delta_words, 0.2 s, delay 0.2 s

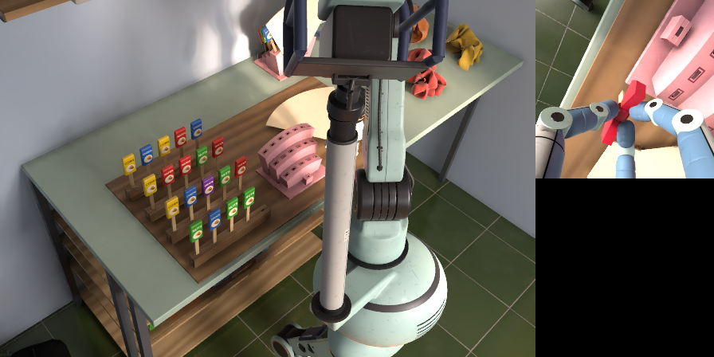R 284 1152 1207, -12 99 3, -68 -10 72, 12, tips 0 -16 145, 11 8 145, -10 7 144. Base. Camera 1242, 4 73 69, 100 -6 0

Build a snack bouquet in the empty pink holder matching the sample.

R left 68 up 6 near 43 tipaway 3 ccw 1 tipleft 14 close 12t500513493i487489491m511490493 B500500500
